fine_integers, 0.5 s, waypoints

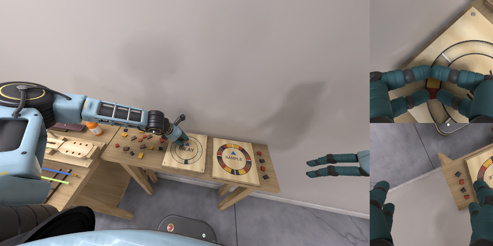R 294 -372 208, 0 0 -100, 42 91 0, 112, tips 19 -66 131, 19 66 131, -19 66 131, -19 -66 131. L 490 93 26, 37 -36 -85, -69 -72 0, 0, tips 18 6 108, 19 -7 108, -19 -10 109, -19 14 109. Base. Camera 129 13 547, 66 12 -75, 17 -98 0
29365,-37237,20788,6737,30681,76,11170,1857,-6590,13114,1857,6577,13118,-1857,6575,13119,-1857,-6574,13119,49049,9306,2574,26379,-10669,7408,0,1849,636,10831,1857,-701,10844,-1857,-991,10875,-1857,1446,10876,0,0,0

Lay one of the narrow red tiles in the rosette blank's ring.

29409,-37246,20779,6735,30674,83,11170,1857,-6583,13117,1857,6567,13122,-1857,6567,13122,-1857,-6567,13122,49490,8482,2524,25499,-12064,7244,0,1848,553,10767,1857,-588,10770,-1857,-711,10735,-1857,1118,10708,-9,-11,-1
